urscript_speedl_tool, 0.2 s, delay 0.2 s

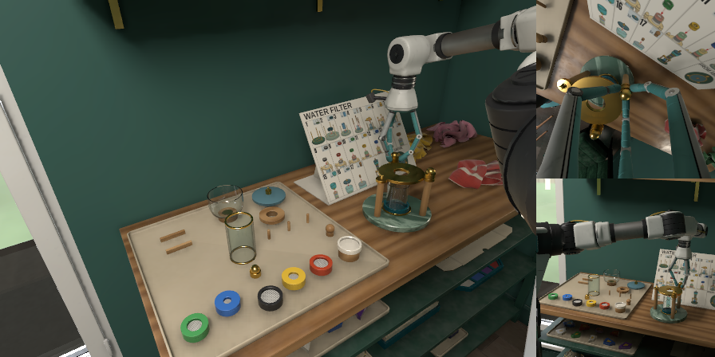R 346 423 892, 0 100 -1, 85 0 53, 21, tips 0 -16 199, 14 8 198, -15 10 199. Base. Camera 575, -3 47 88, 100 6 0

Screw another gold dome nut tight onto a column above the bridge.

speedl(in_tool([0.000, -0.001, -0.004, 0.01, -0.01, 1.94]), a=5)
rq_move(247)
set_thumb([0.000, 0.007, -0.003])
set_index([-0.013, -0.006, -0.008])
set_middle([0.010, -0.008, -0.008])
set_base([0.000, 0.000, 0.00])
